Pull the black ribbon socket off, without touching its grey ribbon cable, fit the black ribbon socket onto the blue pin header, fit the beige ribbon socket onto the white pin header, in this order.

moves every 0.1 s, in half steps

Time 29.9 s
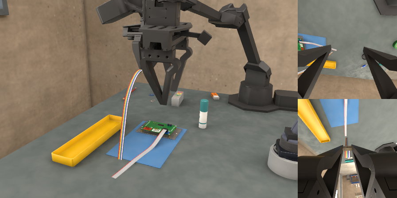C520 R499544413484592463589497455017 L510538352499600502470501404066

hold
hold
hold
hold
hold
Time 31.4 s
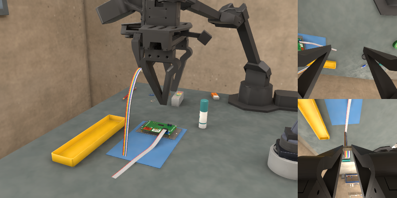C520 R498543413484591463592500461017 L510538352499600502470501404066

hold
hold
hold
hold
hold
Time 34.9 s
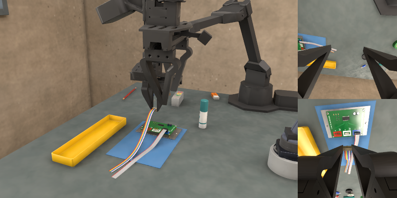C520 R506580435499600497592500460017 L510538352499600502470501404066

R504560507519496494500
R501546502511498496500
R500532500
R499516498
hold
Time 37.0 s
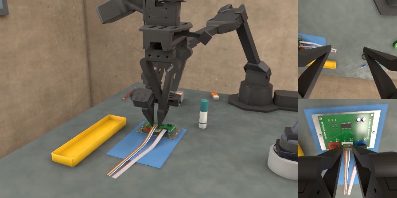C520 R507593437503600506592500462017 L510538352499600502471501404066

R503520501
R504524501497498497500
R505528503499500496500
R508534504501500496500
R510542505503500495500
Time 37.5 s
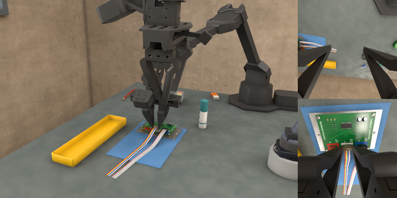C520 R507594437503600504593499462017 L510538352499600502471501404066

R511548507504500492500
R513546507
R511544507
R508536506505500494500
R505524503503500495500
R500506500500500500500
R495488497497500503500
R495484497
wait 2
R495484497497500503510
R495484497497500503508
hold
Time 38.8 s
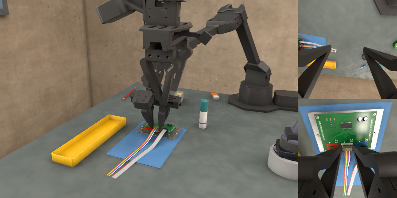C520 R507595437503600504593499462026 L510538352499600502471501404066

hold
hold
hold
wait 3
R490456495494500508500
R487430493493500511500
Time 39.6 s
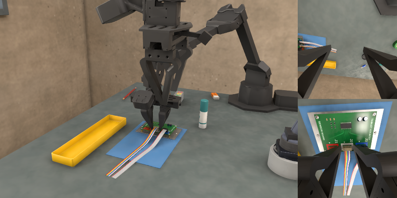C520 R507595437503600504593499462025 L510538352499600502471501404066

R489408493
R489384493
R489362493
R492350494
R494348495
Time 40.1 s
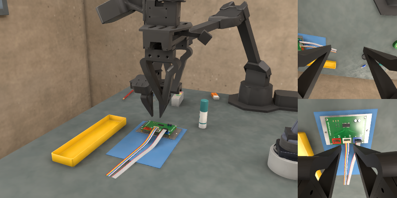C520 R507582437503600504592499462025 L510538352499600502471501404066

R495356497
R497384497
hold
R497434497
hold
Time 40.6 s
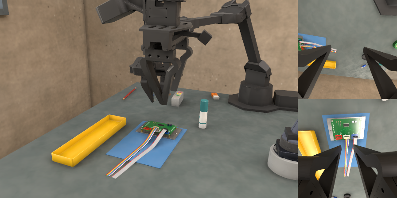C520 R507573437503600504592499462025 L510538352499600502471501404066

hold
hold
hold
hold
hold
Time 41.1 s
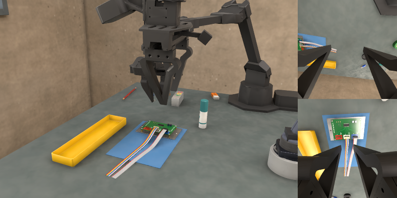C520 R507572437503600504592499462025 L510538352499600502471501404066

hold
hold
hold
hold
hold
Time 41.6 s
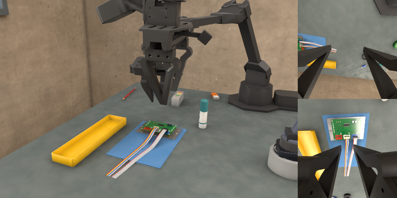C520 R507572437503600504592499462025 L510538352499600502471502404066

done
